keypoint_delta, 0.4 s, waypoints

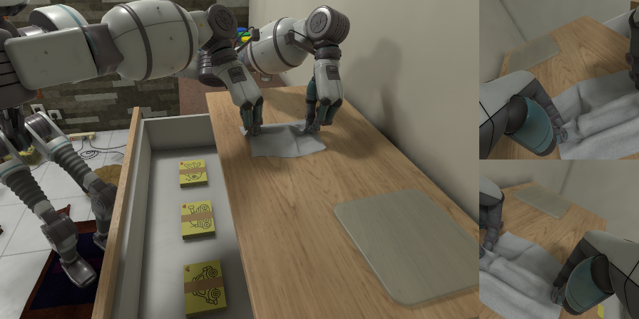R 36 391 623, 17 98 5, 30 -1 -95, 0, tips 22 48 152, 25 67 154, 9 56 79. L 196 404 660, -17 99 1, -26 -5 97, 0, tips 23 -50 151, 25 -69 153, 9 -55 79. Camera 1377, 1 62 79, 100 -1 0

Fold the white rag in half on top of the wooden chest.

R500491500501501499500501499t501513495i502488496m500500500 L498480508503502489503500489t504470486i506529486m500500500
